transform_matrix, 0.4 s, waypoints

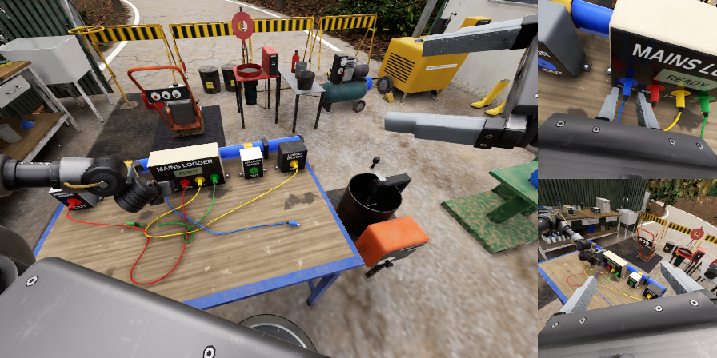R 390 -76 546, 41 87 -28, 87 -29 39, 110. L 456 513 80, 61 35 -71, 50 -87 0, 30. Base. Head 16 48. Camera 126 22 634, 64 18 -74, 28 -96 0
right matrix: -0.257 0.873 0.414 0.390 0.404 -0.292 0.867 -0.076 0.878 0.390 -0.278 0.546; gripper: 0.110
left matrix: 0.618 0.498 0.608 0.456 0.357 -0.867 0.348 0.513 0.700 0.002 -0.714 0.080; gripper: 0.030
base: 0.000 0.000 0.000
head: 0.280 0.838

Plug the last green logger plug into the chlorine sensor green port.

right matrix: -0.257 0.873 0.414 0.390 0.404 -0.292 0.867 -0.077 0.878 0.390 -0.277 0.546
left matrix: 0.620 0.498 0.606 0.430 0.356 -0.867 0.348 0.498 0.699 0.000 -0.715 0.119
